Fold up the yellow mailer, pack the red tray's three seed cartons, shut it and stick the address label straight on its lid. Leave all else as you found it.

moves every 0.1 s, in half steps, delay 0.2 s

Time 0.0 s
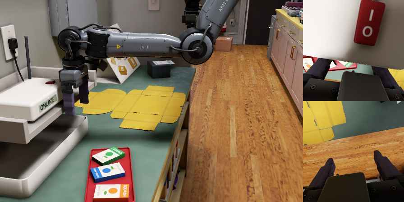C521 R551580661500600500521500598094e604482701 L444601491500600500521500598094e534552495

hold
E510501
E535504
E568508
E598511
E615513
E616513
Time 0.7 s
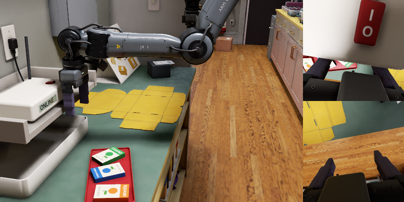C521 R551580661500600500521500598094e604482701 L444601491500600500521500598094e534552495

E599511
E566508
hold
hold
hold
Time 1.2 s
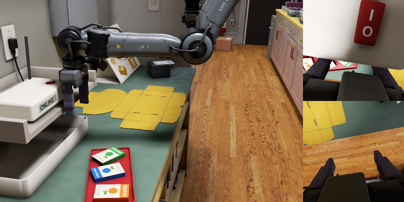C521 R551580661500600500521500598094e604482701 L444601491500600500521500598094e534552495

hold
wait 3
R500494500 L500494500
R500482500e500482500 L500482500e500482500
R500468500e500466500 L500468500e500464500
R498456500e500456500 L498456500e500456500
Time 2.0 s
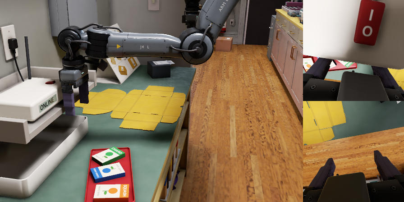C521 R551579661500600500521500598094e605482701 L444601491500600500521500598094e534552495

R500448500e502454500 L500448500e500458500
R500452500e502458500 L500452500e500460500
R500460500e500462500 L500460500e500460500
R500462500e498460500 L500462500e500460500
R500462500e500460500 L500460500e500460500
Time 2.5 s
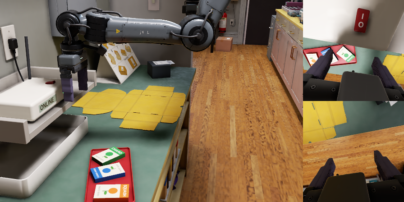C521 R550567661500600500521500598094e605471701 L444589491500600500521500598094e534541495

R500460500e500460500 L500460500e500460500
R502462500e500460500 L500462500e500460500
R500468500e498462500 L500470500e500460500
R500482500e496474501 L500482500e500470500
hold
